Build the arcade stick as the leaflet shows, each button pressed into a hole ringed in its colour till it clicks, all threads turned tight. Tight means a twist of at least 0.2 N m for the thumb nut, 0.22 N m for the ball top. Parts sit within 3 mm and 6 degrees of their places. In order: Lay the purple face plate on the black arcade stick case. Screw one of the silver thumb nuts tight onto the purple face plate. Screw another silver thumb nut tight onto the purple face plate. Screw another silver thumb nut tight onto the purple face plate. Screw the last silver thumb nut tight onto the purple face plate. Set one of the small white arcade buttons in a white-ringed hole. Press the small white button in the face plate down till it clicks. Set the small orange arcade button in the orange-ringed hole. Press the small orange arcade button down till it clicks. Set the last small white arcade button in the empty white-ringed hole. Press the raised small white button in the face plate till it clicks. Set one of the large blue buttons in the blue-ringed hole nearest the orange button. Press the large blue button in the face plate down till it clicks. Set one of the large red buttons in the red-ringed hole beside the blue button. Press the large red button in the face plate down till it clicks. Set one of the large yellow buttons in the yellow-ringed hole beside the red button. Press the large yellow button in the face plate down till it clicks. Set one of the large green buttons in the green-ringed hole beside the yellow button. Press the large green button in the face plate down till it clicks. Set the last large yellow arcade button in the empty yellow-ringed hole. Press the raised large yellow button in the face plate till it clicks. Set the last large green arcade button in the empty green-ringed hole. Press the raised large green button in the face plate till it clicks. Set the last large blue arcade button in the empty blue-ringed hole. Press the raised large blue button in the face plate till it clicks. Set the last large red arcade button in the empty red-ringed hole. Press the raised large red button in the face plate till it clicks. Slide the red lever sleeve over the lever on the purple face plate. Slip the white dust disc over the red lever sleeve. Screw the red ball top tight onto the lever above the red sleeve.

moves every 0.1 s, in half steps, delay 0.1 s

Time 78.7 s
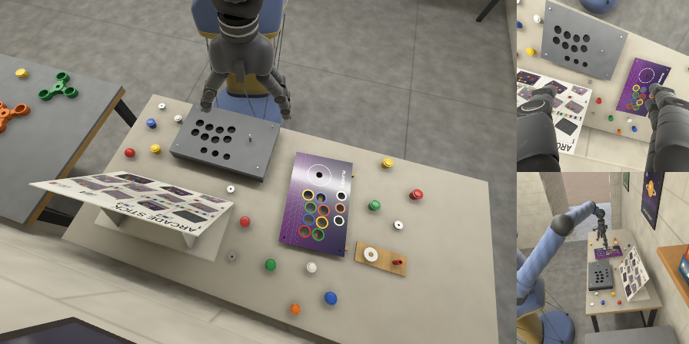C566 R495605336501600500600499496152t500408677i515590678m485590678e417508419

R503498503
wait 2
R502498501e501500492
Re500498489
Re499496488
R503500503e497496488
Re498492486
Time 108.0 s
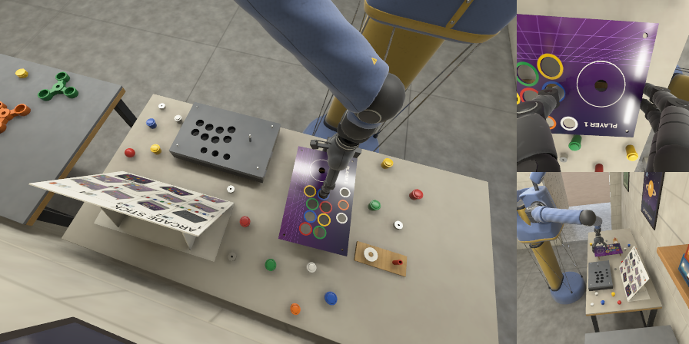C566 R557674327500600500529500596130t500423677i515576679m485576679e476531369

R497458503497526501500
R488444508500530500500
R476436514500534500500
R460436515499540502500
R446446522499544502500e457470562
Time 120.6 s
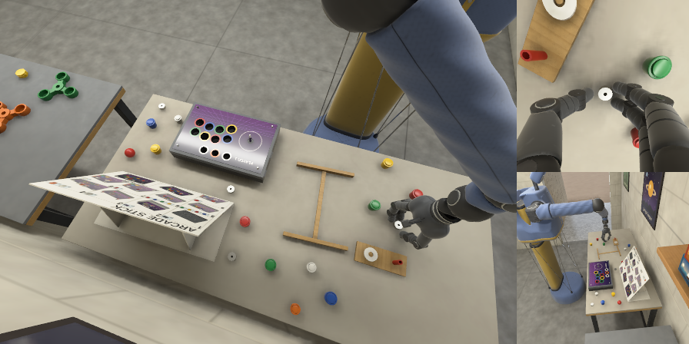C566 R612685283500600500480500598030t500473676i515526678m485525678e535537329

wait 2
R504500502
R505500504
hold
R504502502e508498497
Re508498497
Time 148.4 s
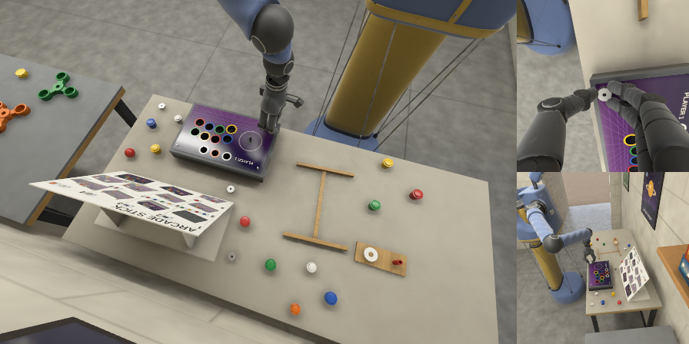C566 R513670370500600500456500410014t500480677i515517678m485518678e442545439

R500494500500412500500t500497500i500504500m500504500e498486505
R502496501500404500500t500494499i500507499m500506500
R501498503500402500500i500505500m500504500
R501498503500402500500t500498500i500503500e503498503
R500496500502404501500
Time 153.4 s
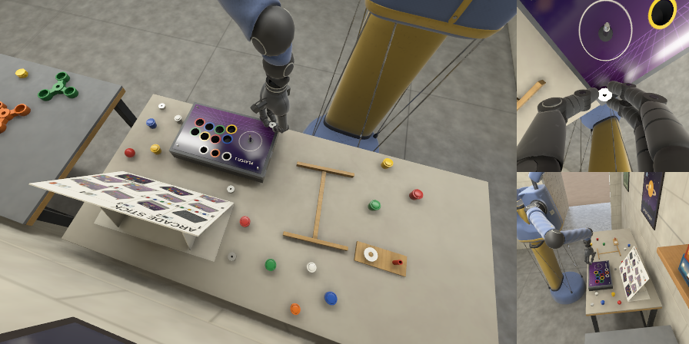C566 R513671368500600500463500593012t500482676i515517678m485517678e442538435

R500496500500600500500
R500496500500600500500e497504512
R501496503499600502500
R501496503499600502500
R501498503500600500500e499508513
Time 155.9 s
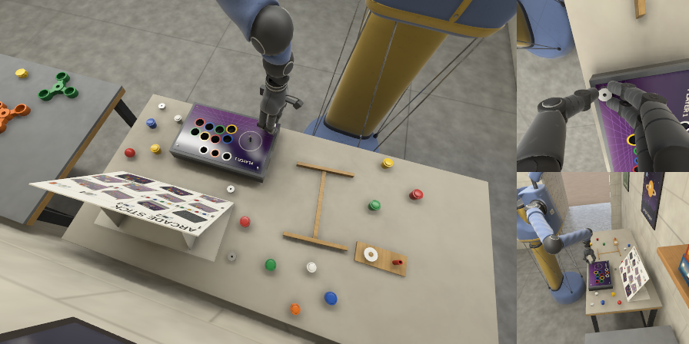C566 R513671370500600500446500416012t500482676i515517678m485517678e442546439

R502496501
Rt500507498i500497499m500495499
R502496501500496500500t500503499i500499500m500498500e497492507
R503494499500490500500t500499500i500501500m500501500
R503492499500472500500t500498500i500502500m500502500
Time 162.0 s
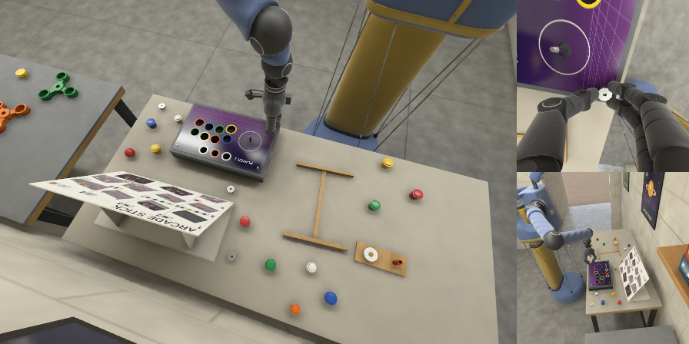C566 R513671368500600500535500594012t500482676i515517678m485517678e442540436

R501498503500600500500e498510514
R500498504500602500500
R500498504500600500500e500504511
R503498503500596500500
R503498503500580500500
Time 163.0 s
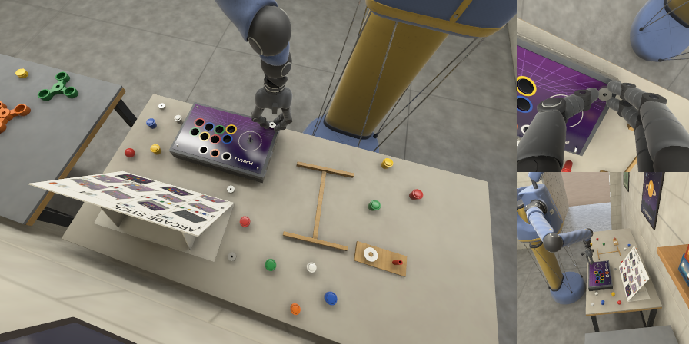C566 R512671369500600500600500505012t500482676i515517678m485517678e442542439

R504498502500506500500t500510496i500491497m500493497
R504498502500514500500t500518492i500485494m500487495
R503498503500528500500t500524488i500480491m500482492
R503498503500542500500t500525488e499498506
R503498503500548500500
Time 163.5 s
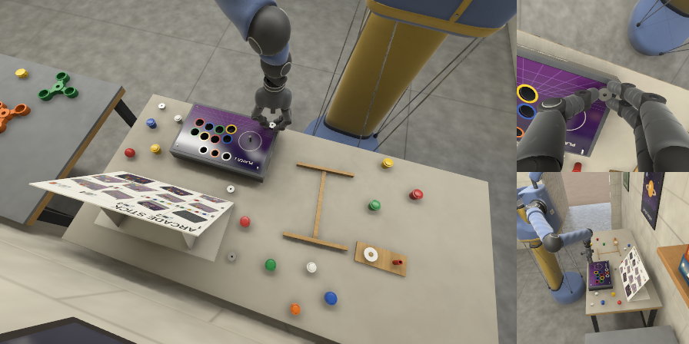C566 R512671369500600500599500486010t500483676i515516677m485516677e442543439

R505498504500550500500t500525488i500480491m500482492
R505498504500550500500
R505498504500550500500m500481492
R505498502502550501500
R505498502502550501500
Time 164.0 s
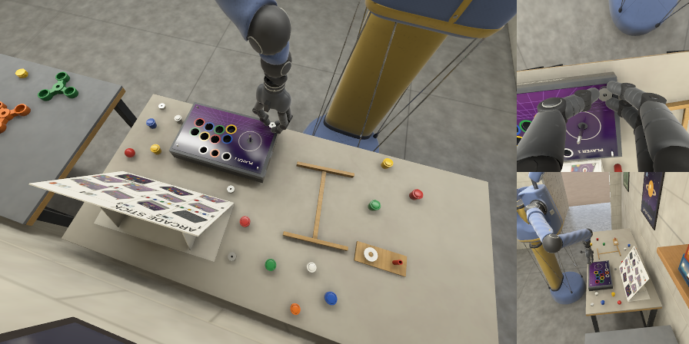C566 R512671370500600499586500448010t500483676i515516677m485516677e442543440

R505498502500550500500e500500504
R505498502500548500500
R505498502500536500500
R504498502500526500500
R504498502500520500500
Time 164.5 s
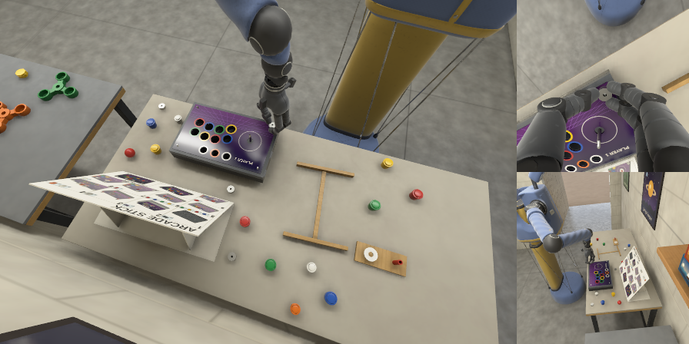C566 R512671370500600500559500419010t500483676i515516677m485516677e442544439

R502498501500492500500
hold
hold
hold
hold
R504498502500512500500
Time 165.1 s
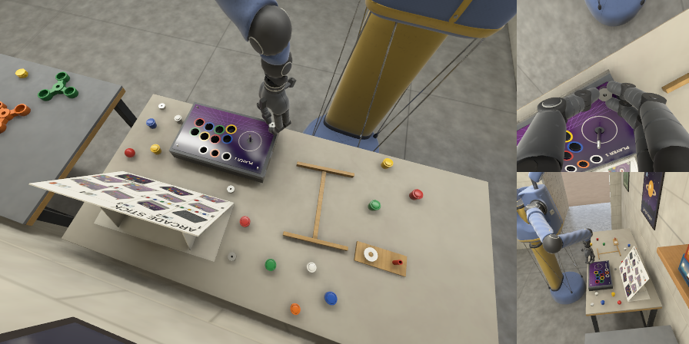C566 R512671370500600500562500422010t500483676i515516677m485516677e442544439

R504498502500522500500
R504498502500518500500
hold
hold
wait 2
Rt500513494i500490496m500490496
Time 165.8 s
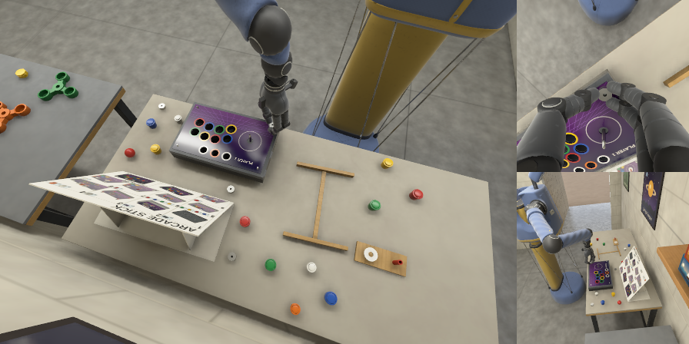C566 R512671370500600500554500416011t500483676i515516677m485517677e442545440

Rt500501500i500499500m500499500
Rt500499500i500501500m500501500
R502498501t500498500i500503500m500502500
Rt500497500i500504500m500503500
Rt500494500i500507500m500506500
Rt500492500i500508500m500507500
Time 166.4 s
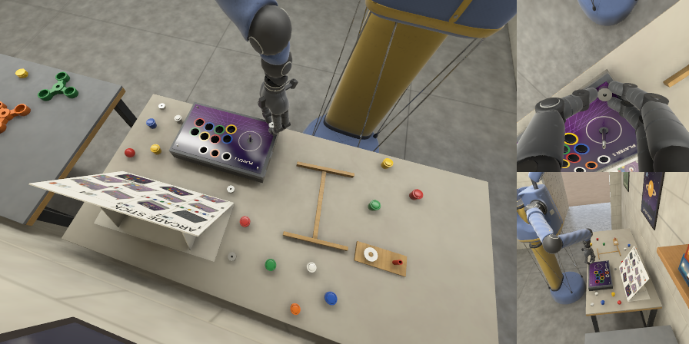C566 R512671370500600500554500416020t500478676i515521678m485521677e442545440

Rt500492500m500508500
Rt500494501i500502501m500506501
Rt500499500m500505501
R504490502t500501500i500499500
R504480502t500502500m500503501
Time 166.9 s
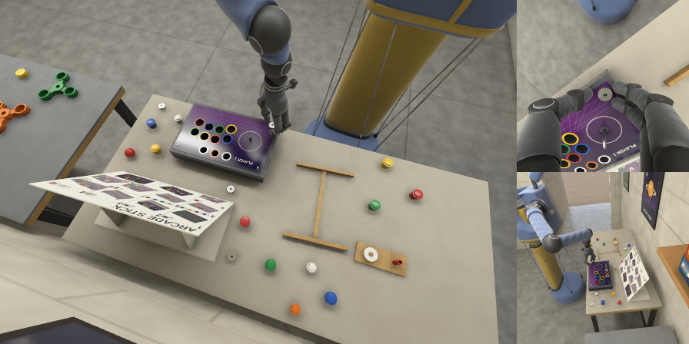C566 R512670370500600500553500415033t500471676i515526678m485528678e442544440

R500464496499496502500m500499501
R495444487499488502500m500497500e497468507
R483436468500480500500
R468444444503474499500
R449458418502466501500m500499500
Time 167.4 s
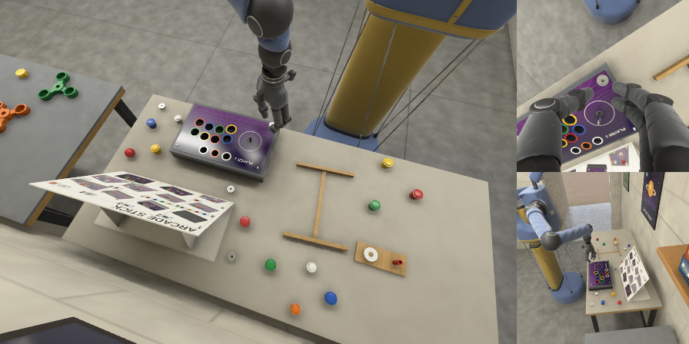C566 R508658363500600500564500423031t500473676i515525678m485526678e442537440

R438474398502460501500e507480459
R431486390500456500500e510482452
R430492388500454500500e515488443
R431500390499454502500e514492440
R433510391497452501500e517502437
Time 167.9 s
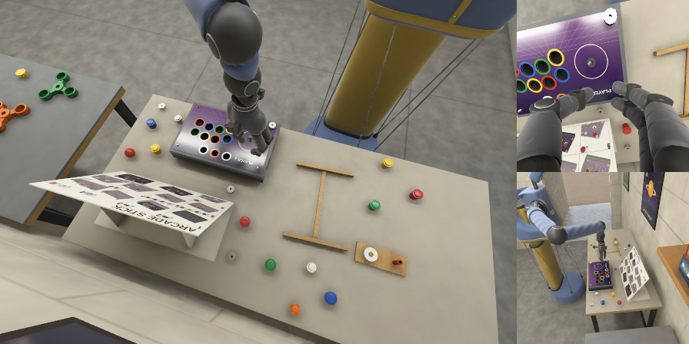C566 R490655336500600501589500454030t500473676i515525678m485526678e445534426

R436522397497452501500e522504431
R447548417499456502500e520518436
R462554437497458501500
R479558464497462503500
R490556487497470503500
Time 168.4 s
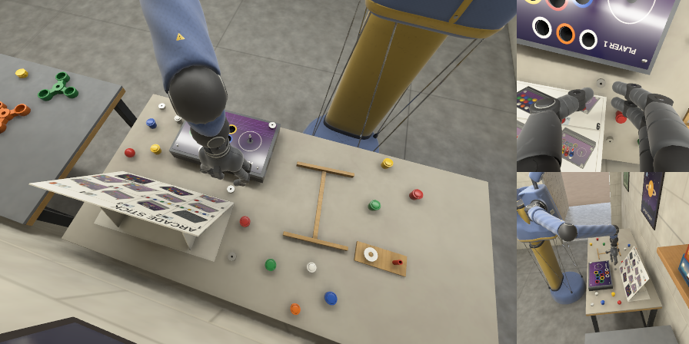C566 R477667315501600501600499492030t500473676i515525678m485526678e450536410

R499540497497478501500
R502524501497486501500
R503514503499492502500
R504506502
hold
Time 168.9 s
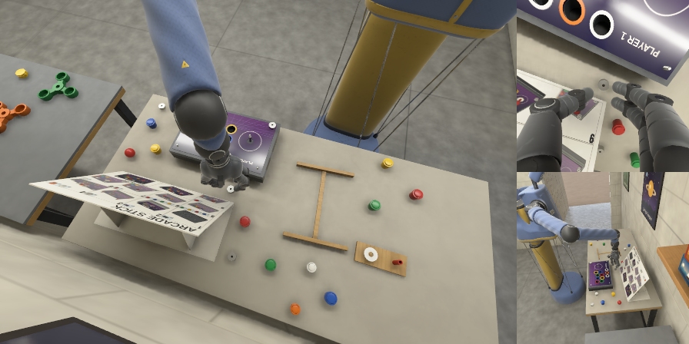C566 R476674315500600500600500504030t500473676i515525678m485526678e451540408

hold
hold
R501502503e499516502
R499512502e500522500
R499526502e503524499
R500530500498500499500e502520495
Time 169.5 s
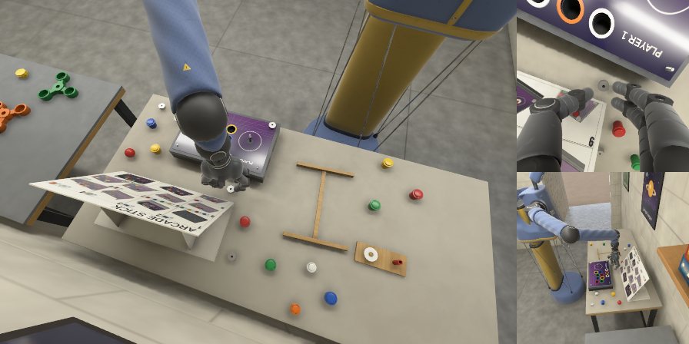C566 R476676315500600500600500504030t500473676i515525678m485526678e450543408

R501534503
R503532503
R502518501
R504514502
R502506501
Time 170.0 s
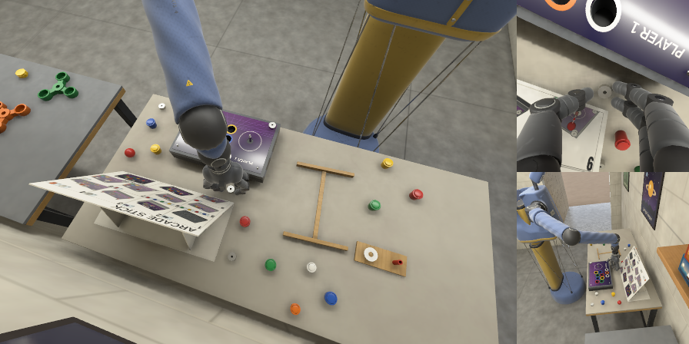C566 R476684315500600500600500504030t500473676i515525678m485526678e451546407

R502502501
hold
R504498502
hold
hold
R502498501
R503500499
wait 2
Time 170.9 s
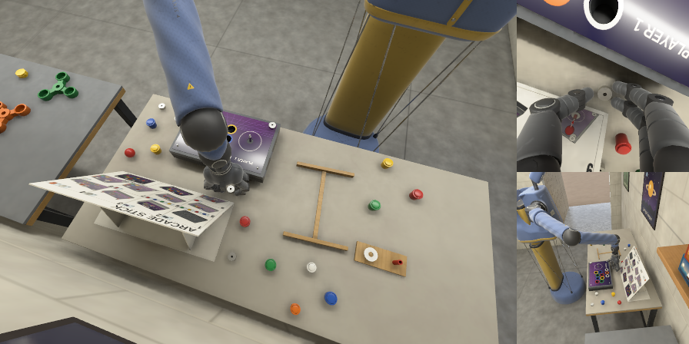C566 R476685314500600500600500504030t500473676i515525678m485526678e451547407

hold
Rt500508500i500492500m500492500
Rt500511500i500489500m500489500
Rt500501500i500499500m500499500
Rt500504499i500496499m500496499
Rt500507497i500495498m500495498
Rt500508497i500493498m500493498
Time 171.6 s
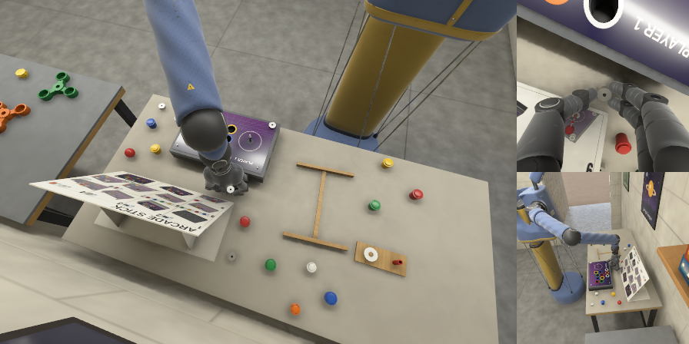C566 R476685314500600500600500504016t500480676i515518678m485518678e451547407

Rt500507498
R502494501
R502486501
R504478502i500494498
R504470502
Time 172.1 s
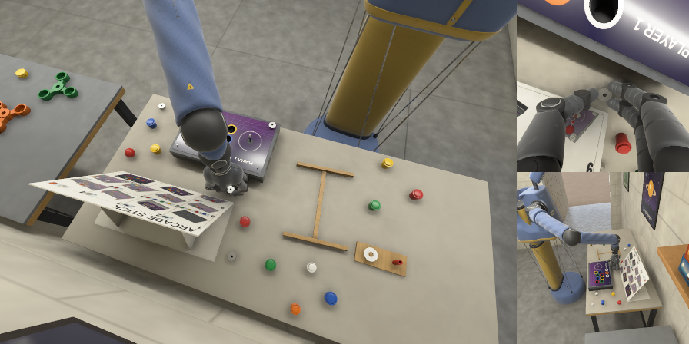C566 R476684314500600500600500504013t500482676i515517677m485517677e451546408

R504462502
R505454502500492500500
R507448503500478500500e497470503
R510446507502462501500e497466501
R516444509502446501500e499464502
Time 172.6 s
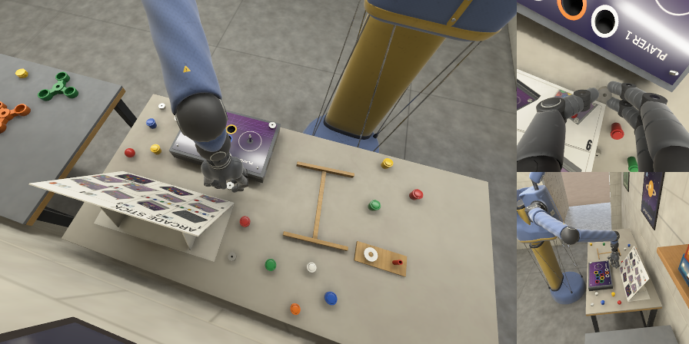C566 R477674315500600499599500515013t500482676i515517677m485517677e450539410

R519450511500434500500e501464503
R523458512501422498500e499466502
R526464516501412498500e503470499
R532468517500404500500e503466497
R537482521500398500500e503476499
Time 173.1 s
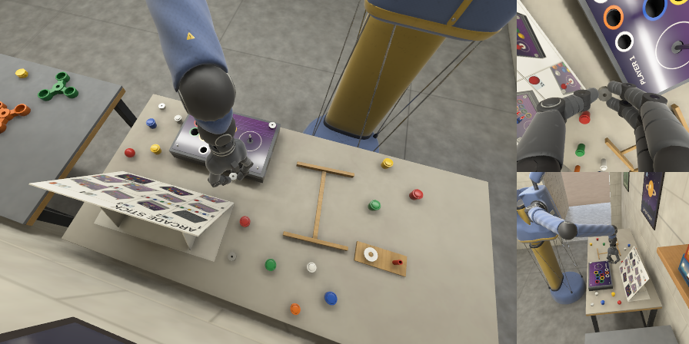C566 R482663318500600499567500574013t500482676i515517677m485517677e450529411

R539482522500392500500e503476497
R541492525503390499500e505476494
R545498527501390498500e505482494
R543500526501392498500e505482494
R540502524500392500500
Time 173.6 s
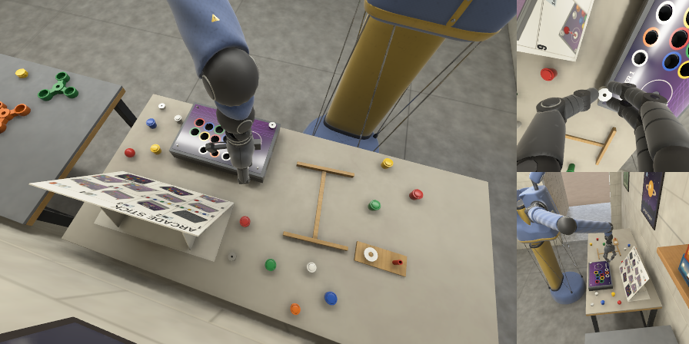C566 R492661324500600500476500597013t500482676i515517677m485517677e451522410

R535506520500394500500
R529508518501396498500e505492489
R525510513501400498500e500506496
R519514511501406498500e492542507
R512516508500414500500e486552516
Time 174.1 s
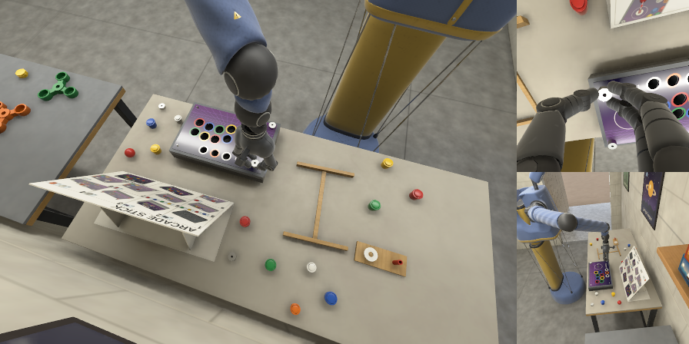C566 R500664328500600500407500537013t500482676i515517677m485517677e452523409

R505512504498426499500
R503506499498436499500
R504508502500450500500
R504502500500464500500
R504500502500482500500
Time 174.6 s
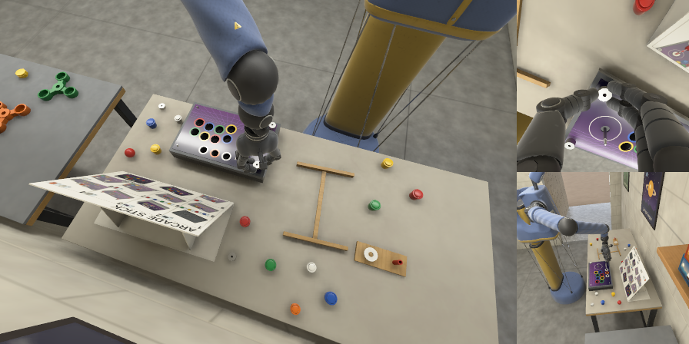C566 R500667329500600500402500480013t500482676i515517677m485517677e451526409

hold
hold
R502498501
hold
hold
hold
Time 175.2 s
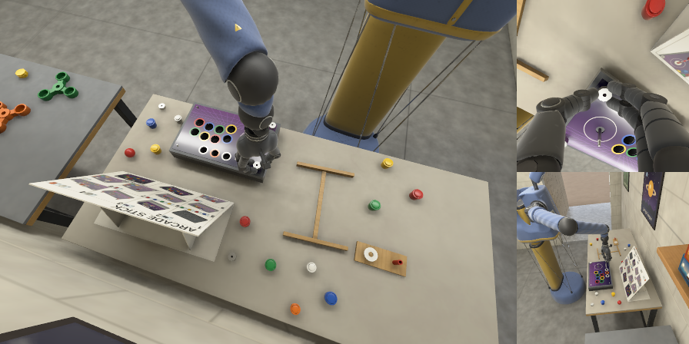C566 R500668329500600500403500475013t500482676i515517677m485517677e451526409

hold
R504498502
R504500502
R502500501
R502500501
R502502501
R504504502
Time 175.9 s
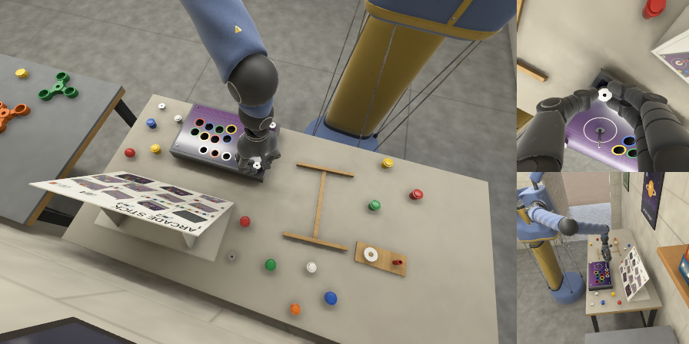C566 R500669329500600500403500475013t500482676i515517677m485517677e451527409

R502496501
R502496501
hold
hold
hold
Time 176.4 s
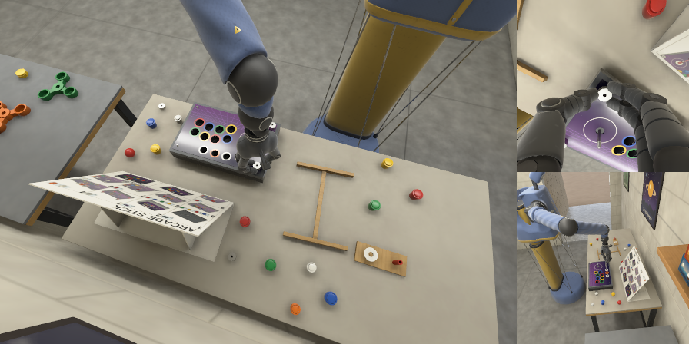C566 R500669329500600500403500475013t500482676i515517677m485517677e451527409

hold
R504498502
R504498500
R504498502
hold
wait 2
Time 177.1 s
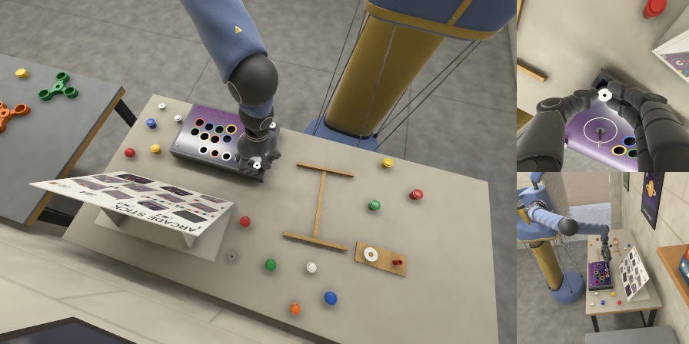C566 R500669329500600500403500475012t500482676i515517677m485517677e451527409

R501500503
hold
R502498501
hold
R503500499
hold
